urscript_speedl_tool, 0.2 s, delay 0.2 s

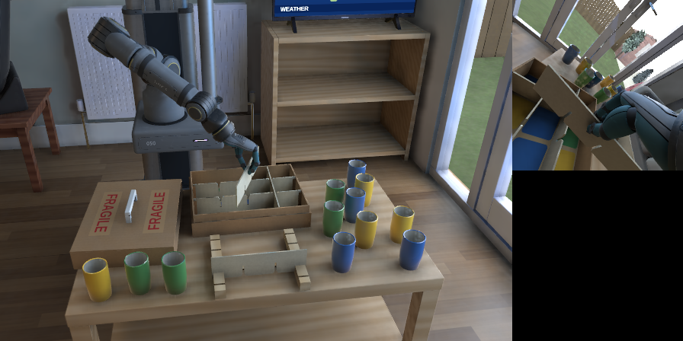R -23 647 1145, 7 100 -2, 98 -7 -20, 0, tips 12 34 105, 17 45 105, 3 45 106. Base. Camera 1256, 0 49 87, 100 0 0

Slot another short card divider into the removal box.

speedl(in_tool([0.067, -0.014, 0.045, -0.01, 0.00, -0.53]), a=5)
rq_move(255)
set_thumb([0.000, 0.000, 0.000])
set_index([0.000, 0.000, 0.000])
set_middle([0.000, 0.000, 0.000])
set_base([0.000, 0.000, 0.00])
